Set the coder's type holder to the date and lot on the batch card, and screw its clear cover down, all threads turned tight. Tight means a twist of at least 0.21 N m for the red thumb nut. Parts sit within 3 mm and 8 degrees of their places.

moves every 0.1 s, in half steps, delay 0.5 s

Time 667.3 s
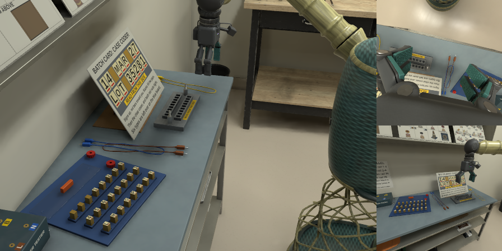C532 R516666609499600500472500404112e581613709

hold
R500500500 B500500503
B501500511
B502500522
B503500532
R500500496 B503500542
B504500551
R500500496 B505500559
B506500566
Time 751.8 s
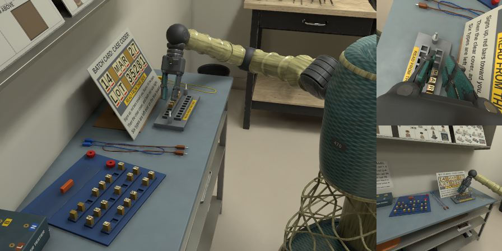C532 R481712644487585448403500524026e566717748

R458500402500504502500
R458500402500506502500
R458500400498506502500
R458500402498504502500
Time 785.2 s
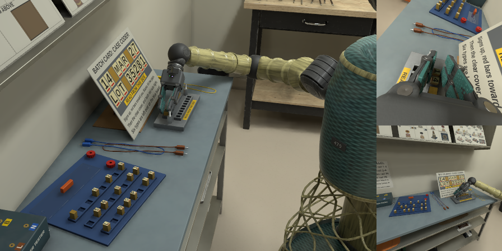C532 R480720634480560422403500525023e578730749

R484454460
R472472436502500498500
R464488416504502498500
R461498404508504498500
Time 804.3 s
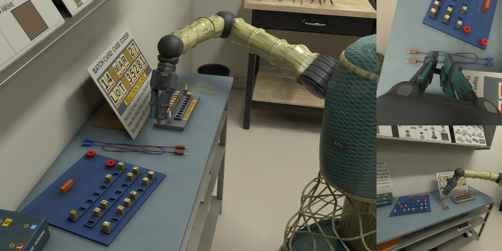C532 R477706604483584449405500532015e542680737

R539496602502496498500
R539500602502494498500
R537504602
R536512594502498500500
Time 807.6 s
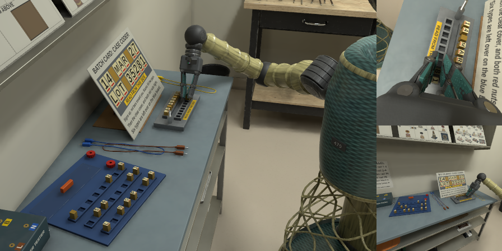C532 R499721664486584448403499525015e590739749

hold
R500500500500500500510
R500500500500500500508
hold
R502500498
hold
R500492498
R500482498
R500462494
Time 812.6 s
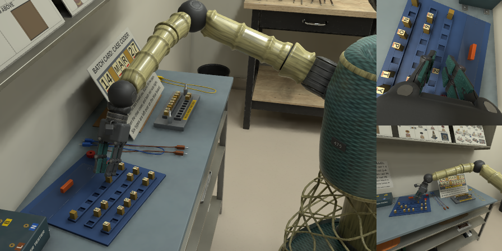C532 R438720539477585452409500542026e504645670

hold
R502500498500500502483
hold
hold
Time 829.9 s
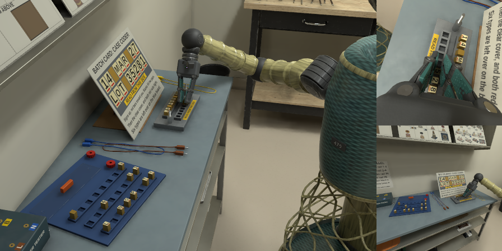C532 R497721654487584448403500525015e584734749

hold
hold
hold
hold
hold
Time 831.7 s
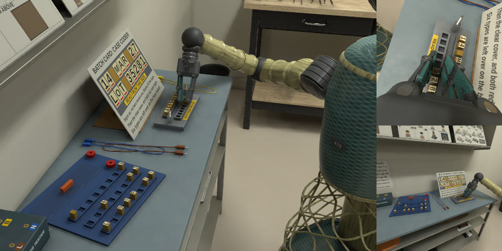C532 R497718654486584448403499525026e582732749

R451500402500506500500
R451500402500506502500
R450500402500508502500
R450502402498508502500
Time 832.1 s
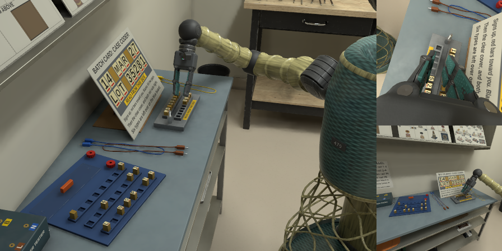C532 R492710645486584448403500525026e569719749

R450500402498506502500
R450500402498506502500
R450500402500508502500
R450500400500508502500
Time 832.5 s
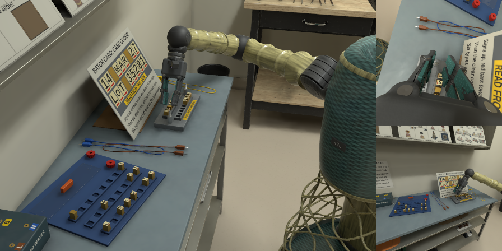C532 R480709623485585450404500529026e553697744

R449502400498506502500
R450502402498506502500
R450502402498508502500
R450502402498508502500
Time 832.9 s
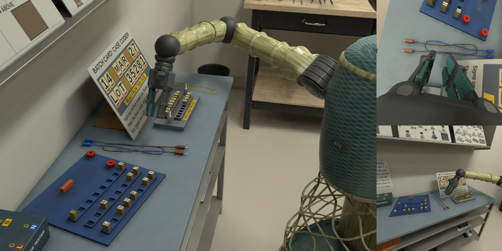C532 R469710602482585450406500534026e537673731

R452506406
R454514412500504502500
R462522428
R474528446
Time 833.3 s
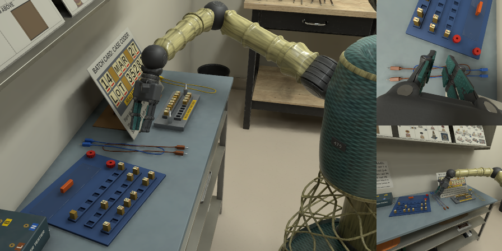C532 R458710580480585452408500538026e523654712

R486526470
R494522488498500500500
R498512498
hold
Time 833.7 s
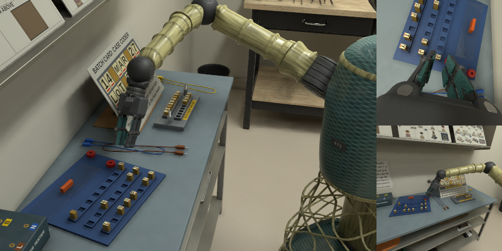C532 R447712561478585453409499542026e513645692

hold
hold
hold
R502508500
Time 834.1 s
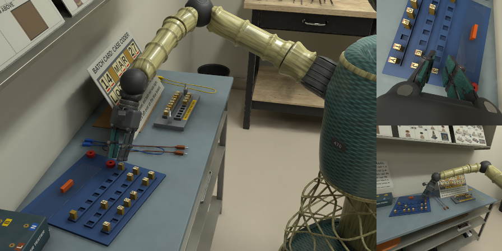C532 R445718555478585452409500542026e510646687

R504518500498500502500
R504524500
R504524500
R502518500
R502510500
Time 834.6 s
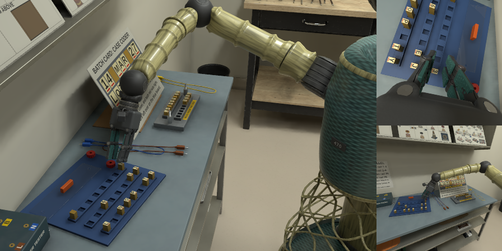C532 R445718555478585452409500542026e510646688

R502504500
hold
hold
R500498498500500500483
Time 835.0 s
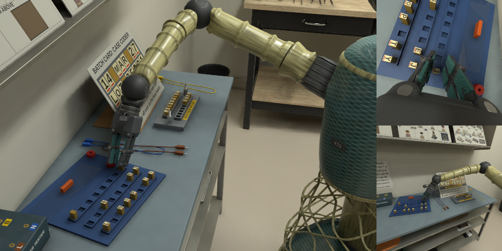C532 R445723555477584451409499542026e510648688

hold
hold
hold
hold
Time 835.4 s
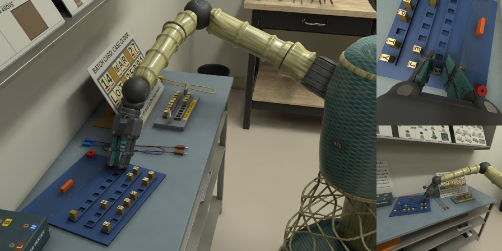C532 R445724555477584451409499542026e510648688

R502500500500500500493
R502496500
R502488500
R500472500
R502456502
R508444512
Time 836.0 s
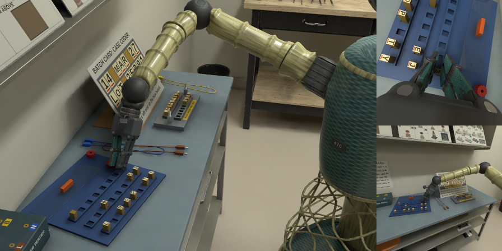C532 R445724555477584451409499542015e509648688

R516440526
R526450546502498500500
R536468566502496500500
R544484580500494500500
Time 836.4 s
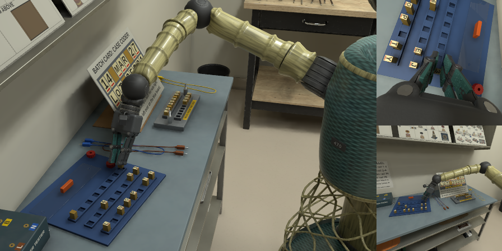C532 R445718556477584451409499542015e511647689

R548492590500494498500
R550494592502494498500
R550496592502494498500
R550496594502494498500
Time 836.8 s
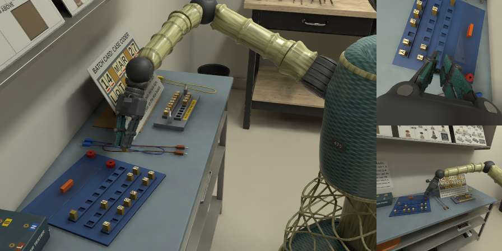C532 R451708565477584451409499541015e517647700

R550496594500494498500
R550496592500494500500
R550496592502492500500
R550496592502492498500
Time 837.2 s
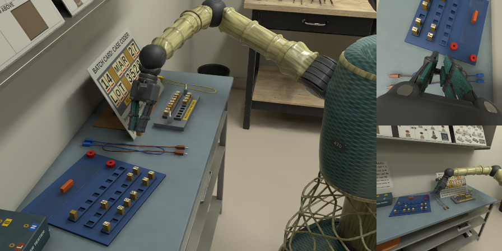C532 R461707585479584450407499537015e528659720

R550496592502494498500
R550496592502494498500
R550496592502494498500e564596530
R550500592502494498500
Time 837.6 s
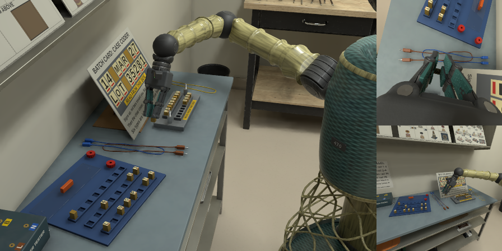C532 R472706606481584449405499532015e542681737

R550506594502494498500
R546512584502494498500
R540524572
R530534554
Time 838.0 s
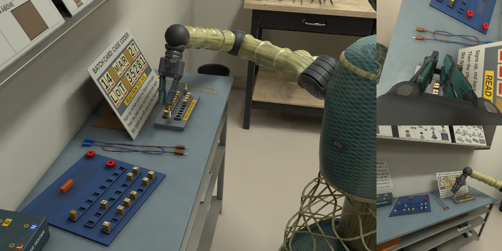C532 R483705626484584448404499528015e557704745

R518542532
R508542514
R504530504
R502516502
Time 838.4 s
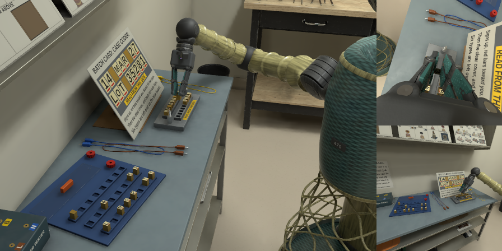C532 R493708645486584448403499525015e571724748

hold
hold
hold
hold
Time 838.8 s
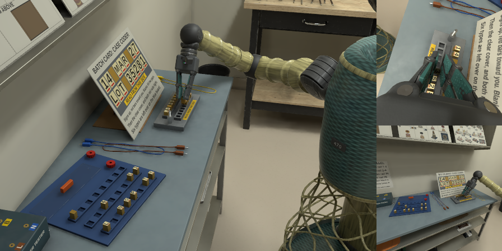C532 R495716649486584448403500525015e578730749

hold
R500500498
R500502496
R500504494
R500508496
R500510498
R502510500
R500512500
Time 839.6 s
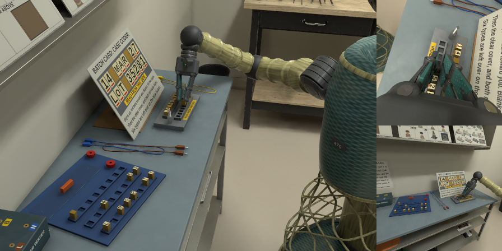C532 R495717650486584448403500525015e578731749

R500512500
R500508498
hold
hold
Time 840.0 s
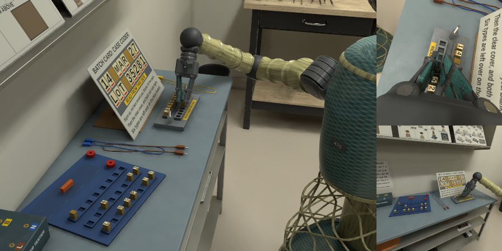C532 R495719649487585448403500525015e579731749

R500500498500500500510
R500500498500500500508
hold
hold
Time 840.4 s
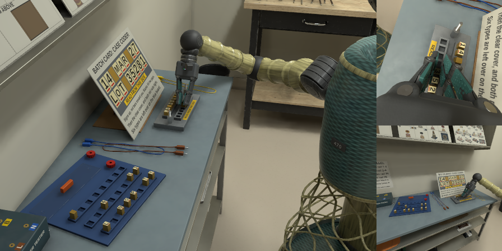C532 R495721649486584448403500525015e580732749

R502496500
R502486500
R500472498
R496452492
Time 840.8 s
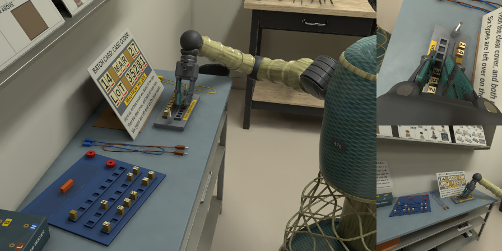C532 R495721649487585448403500525023e580732749

R490446478500500500503
R480458456
R470476434
R460490416
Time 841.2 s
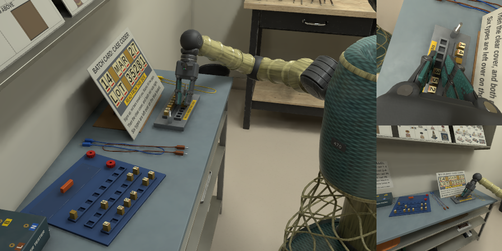C532 R495719649487585448403500525023e579731749

R454498408500502500500
R452500404500504502500
R452500400498504502500
R452500400498504502500
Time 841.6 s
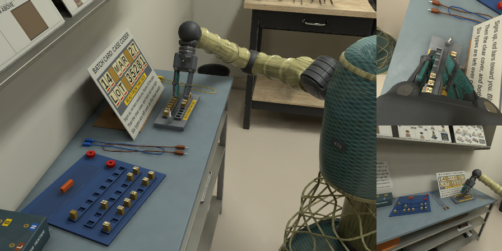C532 R492710642487585448403500525026e568719748

R452502402498506502500
R452502402
R452502400498504502500
R452500400500504502500
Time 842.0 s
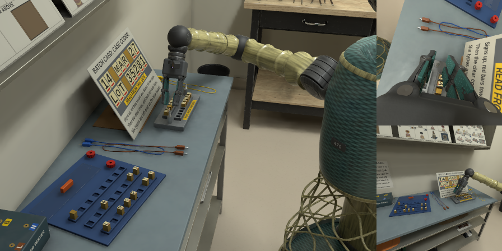C532 R482709622486585449404500526026e552697743

R454500402500504502500
R452500402498506502500
R452502402
R452502402498504500500
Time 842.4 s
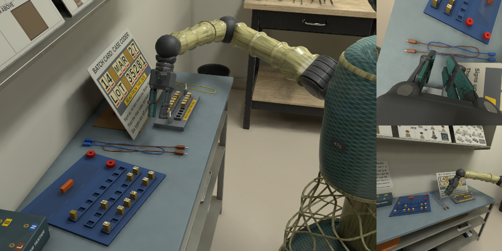C532 R471709601484585449404500529026e536672731

R452500400498504500500
R452500402498504502500
R452502404498504502500
R452502402498506502500
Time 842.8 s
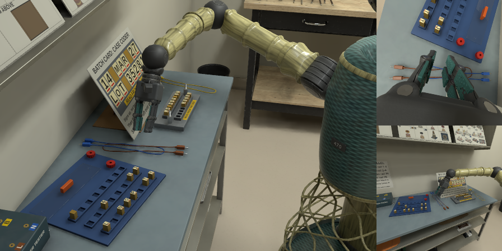C532 R460710579483585450405499532026e523653712

R453502400
R452500402500504502500
R452500402500504502500
R453500402498506502500
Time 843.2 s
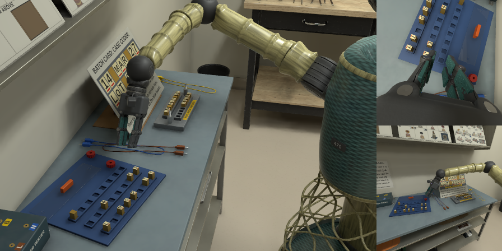C532 R449710558482585451406500535026e512644689

R452502402
R452502402498504502500
R454506406
R456510410
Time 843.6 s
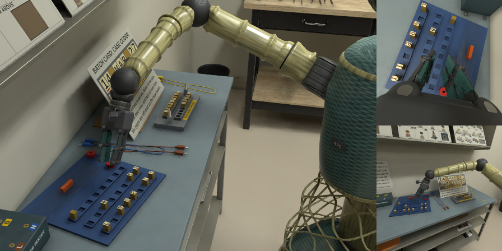C532 R439710536480585451407500538026e504640665

R460518420500502502500
R468526436
R480530458
R490526482
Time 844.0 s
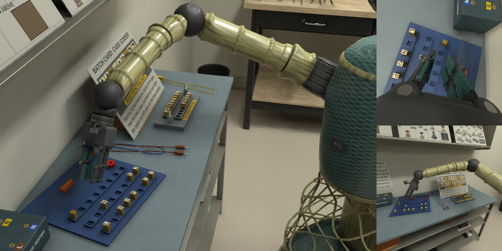C532 R428710515479585452409500540026e499643642

R496516494
R498508500
R500502500
hold
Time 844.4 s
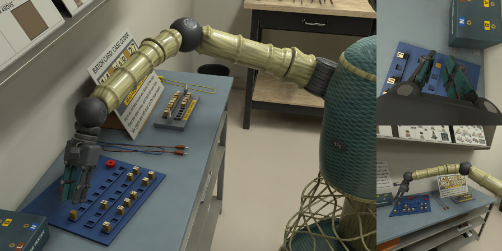C532 R420715499478585452409500541026e497649625

hold
hold
R498508502
R498518504498502500500
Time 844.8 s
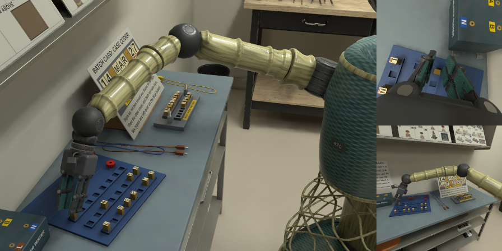C532 R419718497478585452409499541026e497650624

R498524504
R498522502
R500516500
R500510500
hold
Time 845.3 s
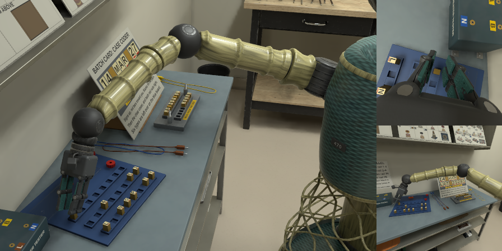C532 R419720498477584451409500542026e496651624

hold
R502498500500500500483
hold
hold
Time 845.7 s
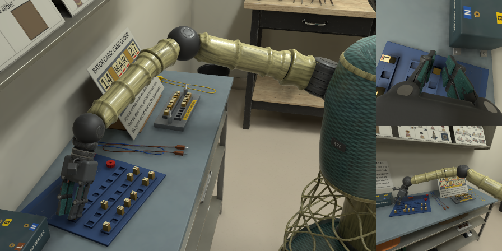C532 R418724498477584451409500542026e496653625

hold
hold
R500492498500500502493
R500480500
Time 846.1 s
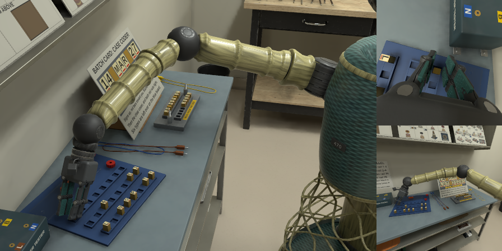C532 R418724498477584451409500542015e496653625

R504460502e506474502
R508446510
R516442528
R526450550
R536466572500498498500
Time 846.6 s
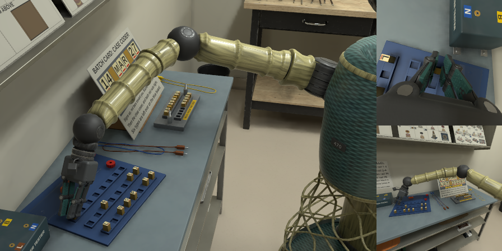C532 R418723498477584451409499542015e496652625

R546482588
R550492596502496498500
R550494598502494498500
R550496596
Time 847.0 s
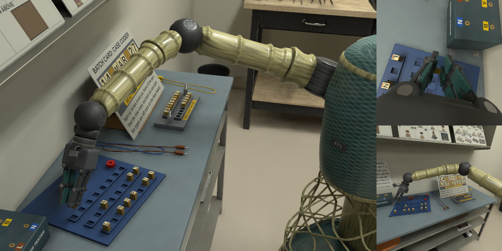C532 R421712503476584451409499542015e498644633

R551498598500496498500
R551496598500494498500
R549496598502494498500
R549496598502496498500
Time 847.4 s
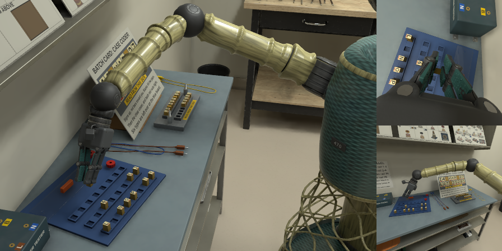C532 R431708522477584451409499540015e502640656

R549496598502496498500
R551496598502496498500
R552496598502494500500
R550496598
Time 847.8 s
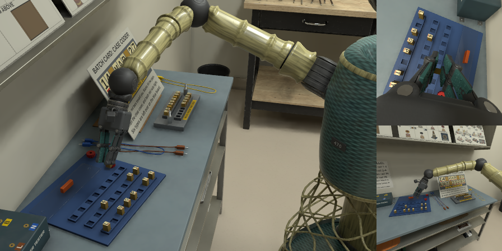C532 R442708544479584450407499537015e509641681

R550496598500496498500
R552496598500496498500
R552496598502494498500
R550496598
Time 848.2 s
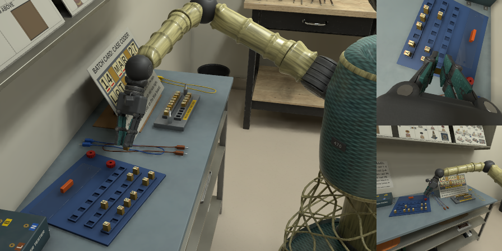C532 R453707565481584449406499535015e519648704

R550496598502496498500
R552496598502496498500
R550496598502496498500
R550496598502494498500
